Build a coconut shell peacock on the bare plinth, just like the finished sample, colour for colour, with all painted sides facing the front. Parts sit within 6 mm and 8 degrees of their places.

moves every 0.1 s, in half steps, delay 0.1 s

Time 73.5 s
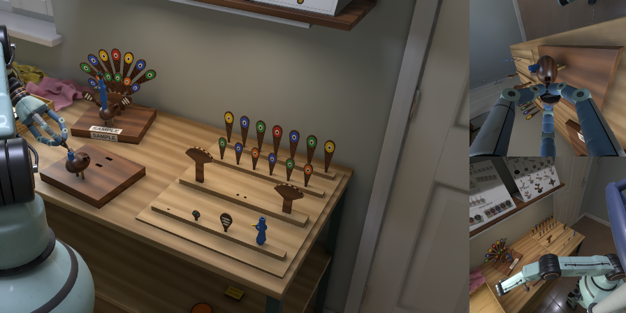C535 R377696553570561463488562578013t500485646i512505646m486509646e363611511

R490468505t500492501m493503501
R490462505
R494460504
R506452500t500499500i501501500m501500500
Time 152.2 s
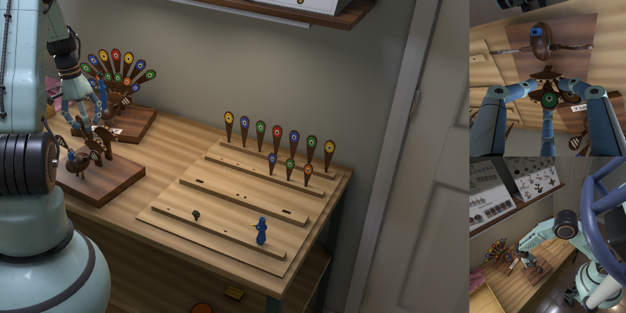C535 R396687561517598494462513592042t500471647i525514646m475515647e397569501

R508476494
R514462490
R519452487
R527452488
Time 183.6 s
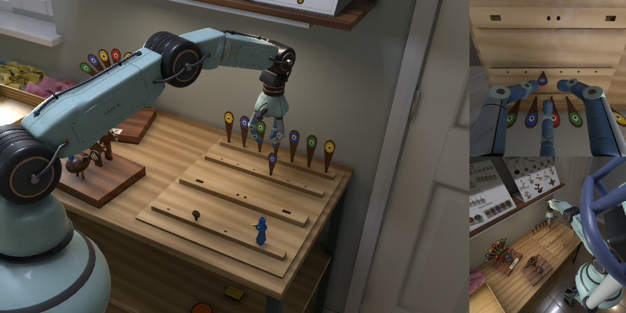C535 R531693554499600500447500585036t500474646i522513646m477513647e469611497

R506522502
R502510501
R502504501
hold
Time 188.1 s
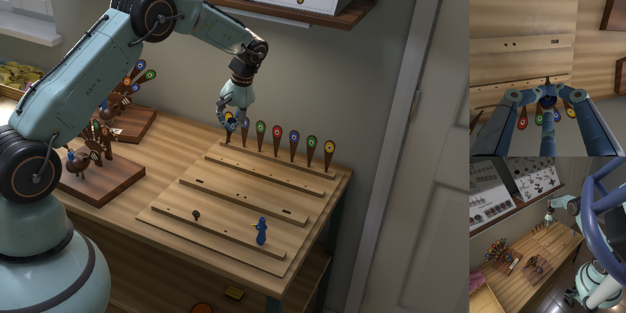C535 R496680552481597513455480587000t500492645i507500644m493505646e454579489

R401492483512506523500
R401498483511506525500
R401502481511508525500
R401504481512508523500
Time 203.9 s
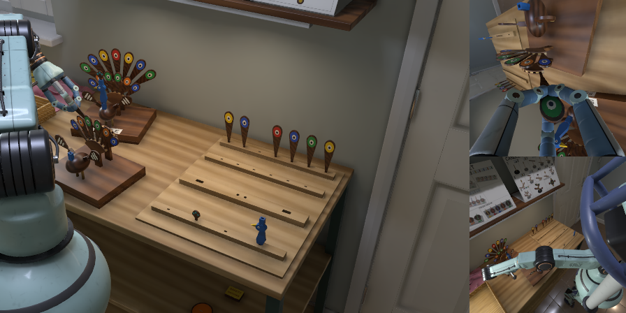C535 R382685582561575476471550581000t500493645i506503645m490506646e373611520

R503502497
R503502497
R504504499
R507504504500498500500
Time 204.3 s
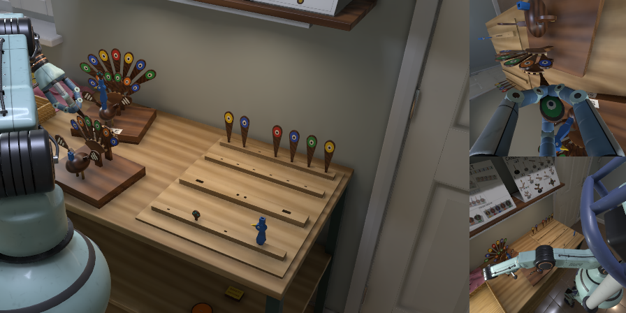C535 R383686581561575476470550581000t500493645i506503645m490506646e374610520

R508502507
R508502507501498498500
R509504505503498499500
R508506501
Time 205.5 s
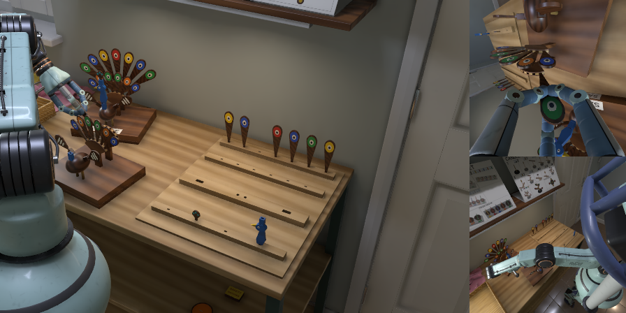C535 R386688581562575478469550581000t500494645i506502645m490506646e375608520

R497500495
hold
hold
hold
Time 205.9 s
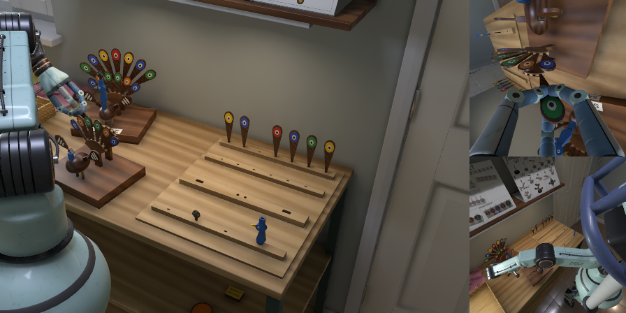C535 R386688581562575478469550581000t500494645i506503645m490506646e375608520

Rt500505498i492496496m508495496
Rt500500499i499500500m501500500
Rt500498500i502501500m498501500
R501498498t500496500i503502500m497502500
Rt500489500i510506500m491505499
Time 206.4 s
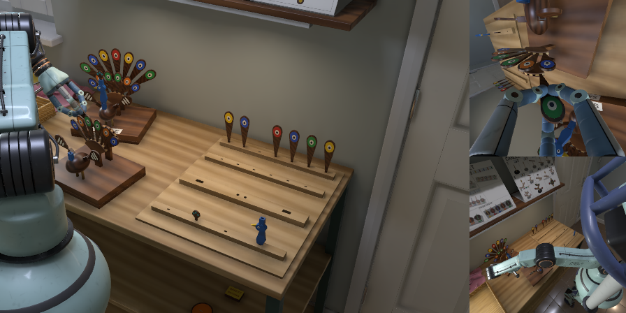C535 R386688580562575478469550581006t500491645i508504646m488507647e375607520

R501492498t500481501i517510501m482510499
R503480499t500483501i515510501m487507500
R507466498m493504501
R512452495t500496500i505503500
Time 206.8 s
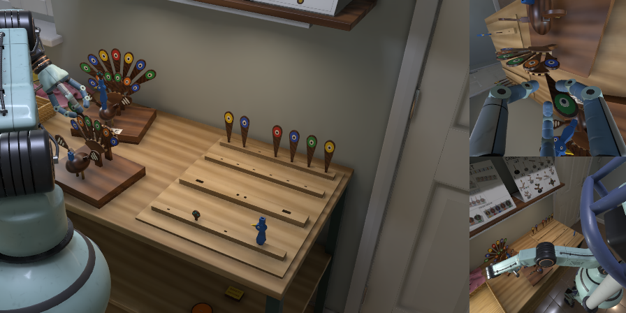C535 R386685580562575478469550581039t500473646i522513647m474515646e375606519

R517444493i502501500
R535446497502500501500t500499500
R555454499501500503500
R579466502503500505500
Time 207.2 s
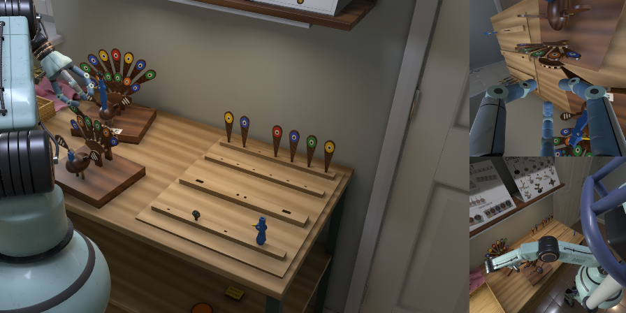C535 R392674579562576479468549581043t500471646i525514647m474515647e379597516

R597478506506498508500
R604492508509496511500
R604502510510496514500
R601512514512496516500
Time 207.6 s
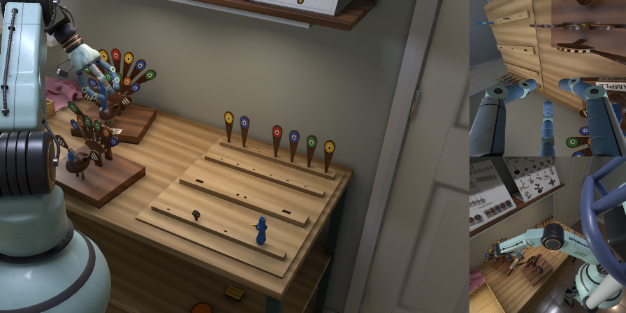C535 R413670581557581484464542583043t500471646i525514647m474515647e391586513

R602520516513496517500
R602526516513496517500
R600528515513496517500
R599526517513496517500
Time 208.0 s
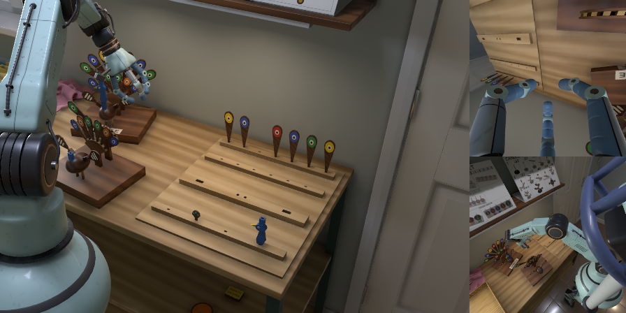C535 R435675584546588493457530585043t500471646i525514647m474515647e404582511

R598526517513496517500
R602526516515496518500
R601522514514496515500
R604518510514496515500
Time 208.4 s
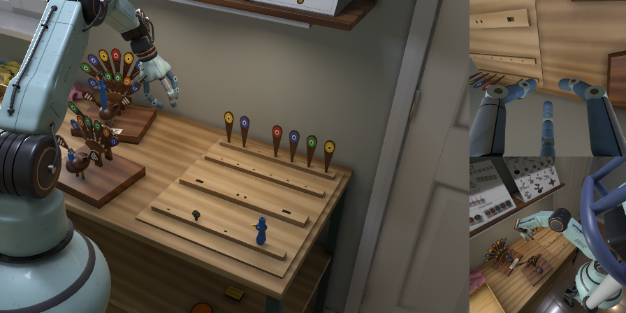C535 R457681588535594503451515586043t500471646i525514647m474515647e418583511

R604514510513496517500
R606510509513496517500
R607508507513496517500
R605504507514496515500
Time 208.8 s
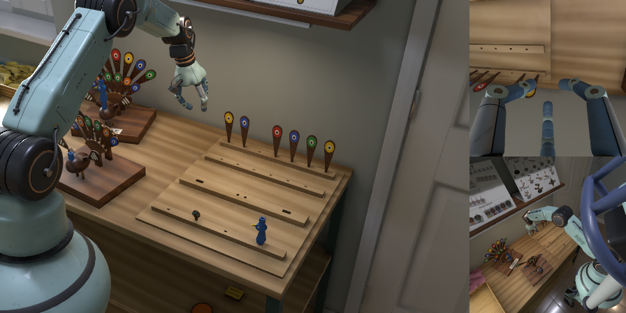C535 R482684591521597514447499585043t500471646i525514647m474515647e437590509

R606502505513496513500
R604502502510498509500
R596504502506498506500
R579510502505498504500
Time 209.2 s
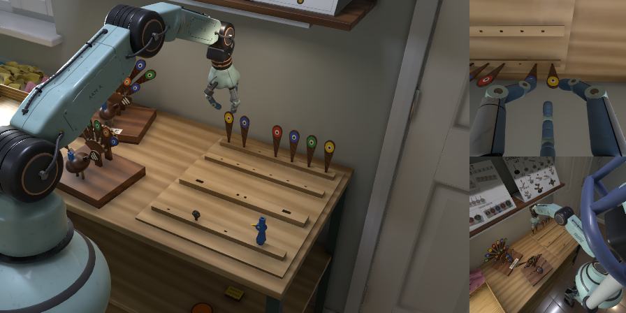C535 R504684592513597521446489584043t500471646i525514647m474515647e450602508

R558516504
R530520504
R513518500500500500500
R502512501
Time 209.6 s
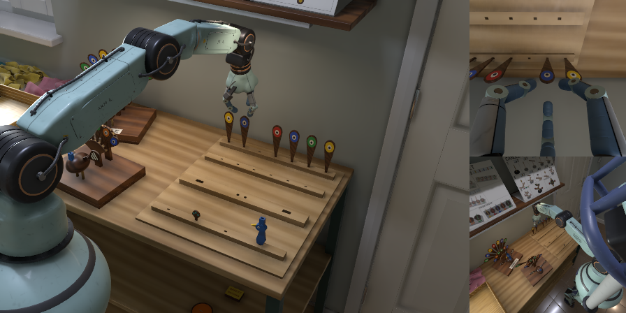C535 R512688592512597522446488583043t500471646i525514647m474515647e455612509

R500506500
hold
hold
hold
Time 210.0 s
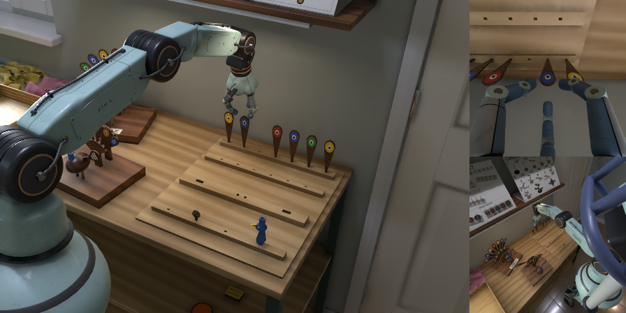C535 R512689592512597522446488583043t500471646i525514647m474515647e455612509

R498508499t500505500i496498500m505497500
R498516499
R500526500t500505500i496498500m505497500
R500532500t500505500i495497500m505497499
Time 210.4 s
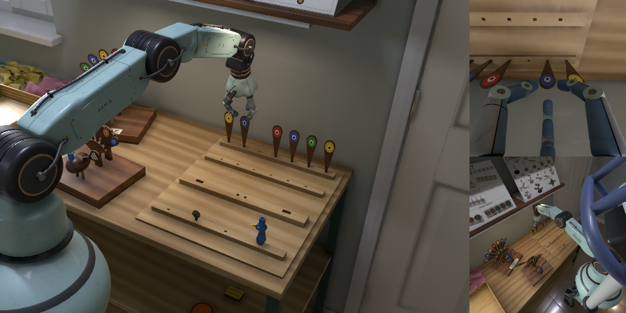C535 R512692592512597522446488583034t500475646i522513647m479513647e456613509

R500536500t500505500m505497500
R500536500t500505500i496497500m505497500
R500536500t500505500i495497500m504497500
R500534500t500505500i495497500m505497500
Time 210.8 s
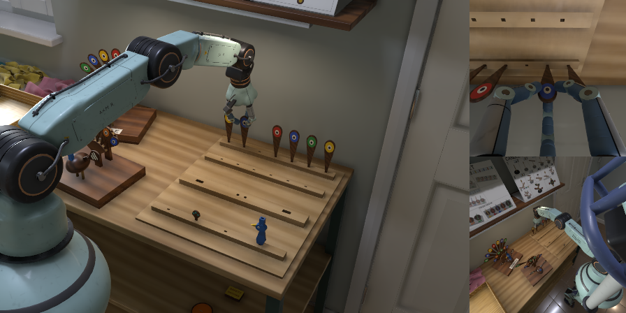C535 R512700592512597522446488583022t500481646i517510647m484509647e456618510

R500528500t500505500i495498500m505497500
R500524500t500505500i495497500m505497500
R500518500t500505500i495497500m505497500
R500510500t500505500i495497500m505497500
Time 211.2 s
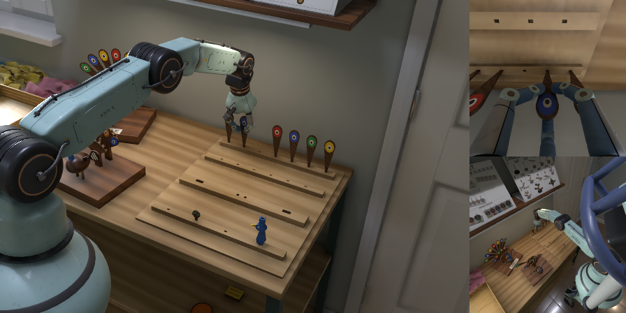C535 R512705592512597522446488583011t500487647i512507647m489507647e456620510

R500504500t500505500i495497499m501499499
Rt500505500i494497500
Rt500505500
Rt500504498i494497497m509495496
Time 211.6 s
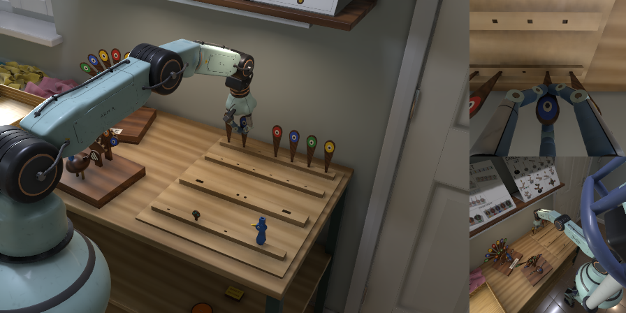C535 R512705592512597522446488583004t500492647i508504647m488507648e456621510

Rt500512492i484491488m520489488
Rt500520486i475486478m529483479
Rt500522485i473486476m530483476
Rm530483476
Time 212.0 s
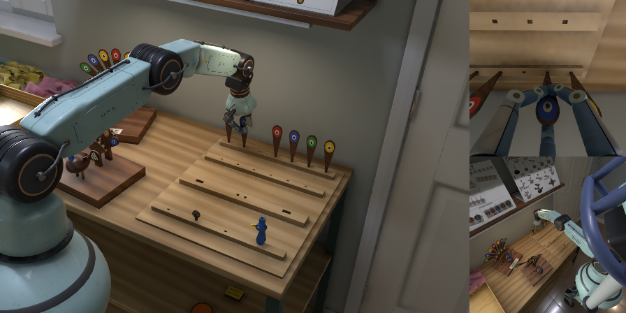C535 R512706592512597522446488583000t500493646i506502646m490505647e456621510

R500496500
R500490500
R502482501
R500474500
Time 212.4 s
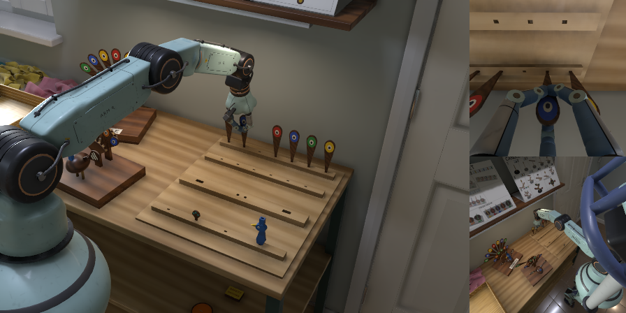C535 R512704592512597522446488583000t500494646i506502646m491506647e456620510

R499466502
R499462502i474486478
R500466500
R501474498
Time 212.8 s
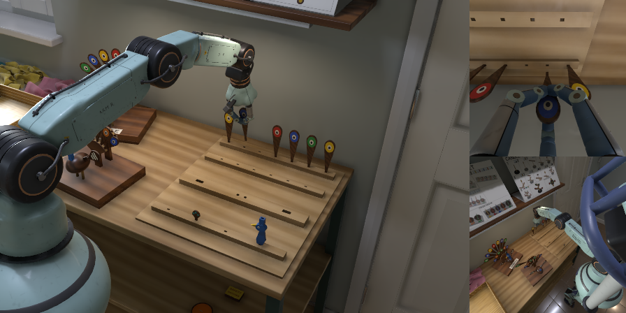C535 R512696592512597522446488583000t500494646i506502646m491506646e456615509

hold
hold
R499500502
hold
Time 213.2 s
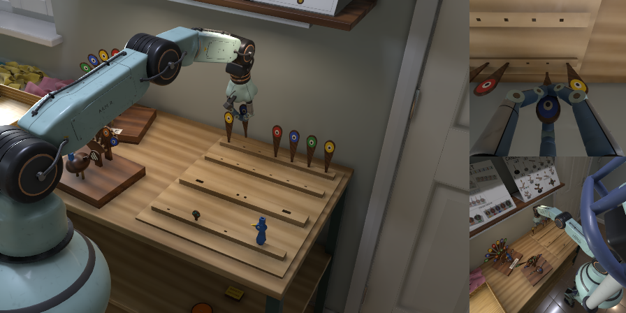C535 R512694592512597522446488583000t500494646i506502646m491506646e456615509

R500496500
R499484497
R492468498
R469460492499502497500
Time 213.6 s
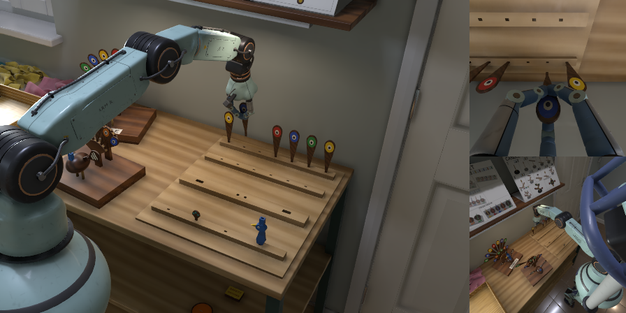C535 R512691592512597522446488583000t500494646i506502646m491506646e455612509

R444462484497502497500
R419466476495502496500
R404474473492502493500
R395476473490504493500
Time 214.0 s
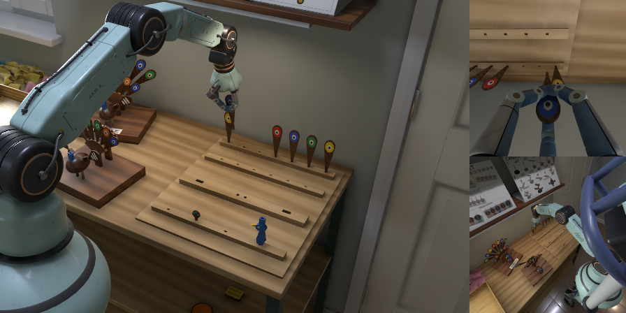C535 R496684587516597519447492584000t500494646i506502646m492506646e445591506

R392480476487504489500
R394482478485504489500
R392480482485506487500
R393480486483506486500
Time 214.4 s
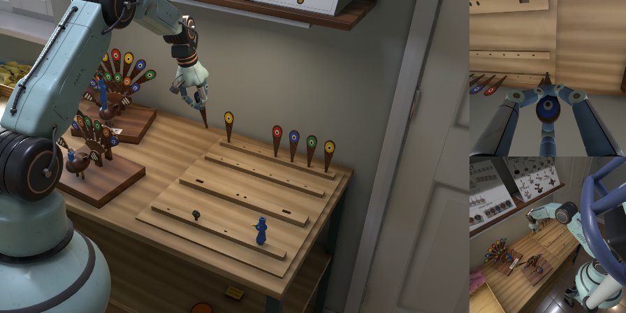C535 R475680583524597511449503586000t500494646i506502646m492506646e434581504

R392480490483506486500
R391478494483506486500
R391478499483506486500
R392478503485506487500
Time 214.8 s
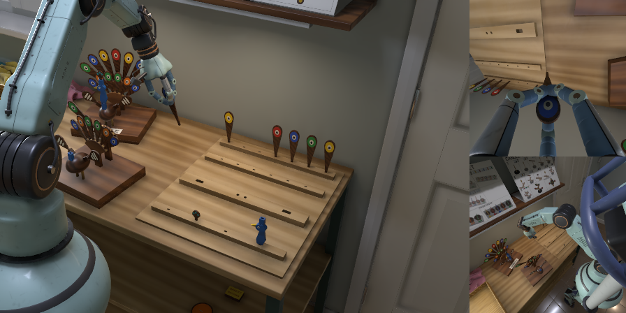C535 R449675580535593497455520587000t500494646i506502646m492506646e416576506

R391478505485506487500
R393478507485506487500
R391478511483506486500
R395480514485506487500
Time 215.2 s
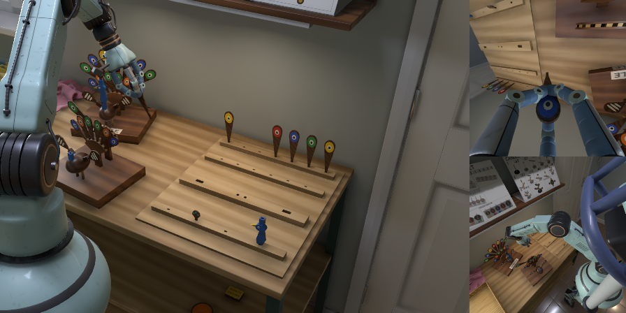C535 R428670581543589487461531586000t500494646i506502646m492506646e406579509

R393482514485504487500
R391484513487504489500
R391490511489504490500
R398502505490504491500
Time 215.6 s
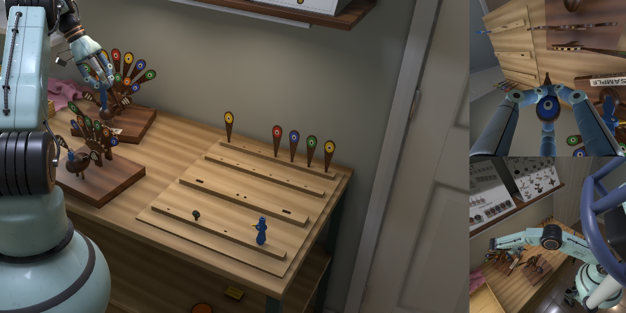C535 R402666584551583476468544584000t500494646i506502646m492506646e388593517

R408516498494502494500
R435534487495502496500
R462544481
R485538482
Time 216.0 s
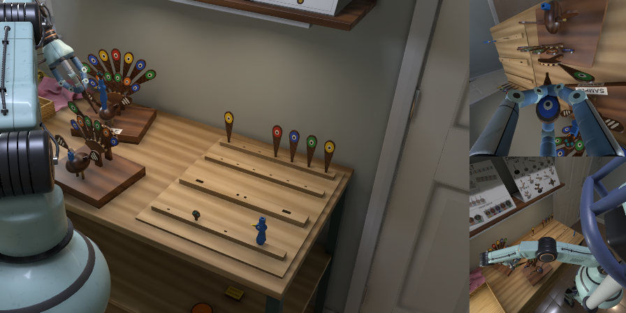C535 R388671582554580472471549582000t500494646i506502646m492506646e380601519

R499522489
R504512495
hold
R503502499
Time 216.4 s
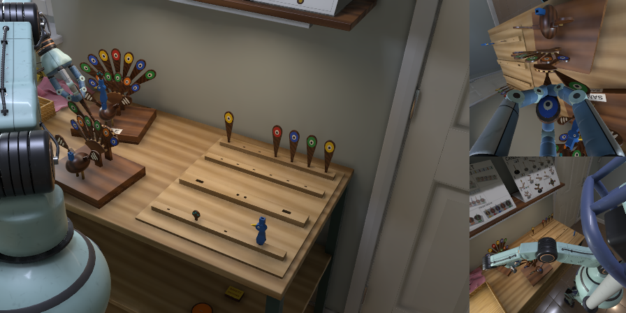C535 R387675580554580472471549582000t500494646i506502646m492506646e379601518

hold
R500500500
hold
hold
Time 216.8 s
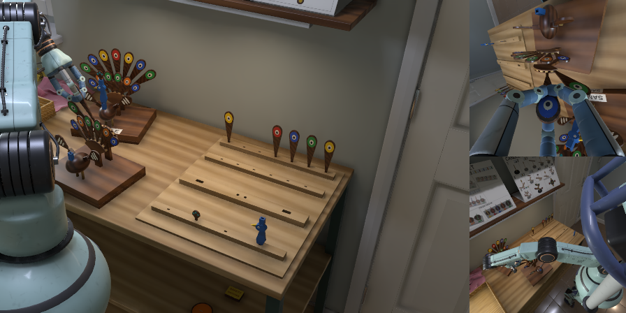C535 R387675580553580472471549582000t500494646i506502646m492506646e379601518

hold
R502502501
R501506503502502501500
R503510503
R503510503502502501500
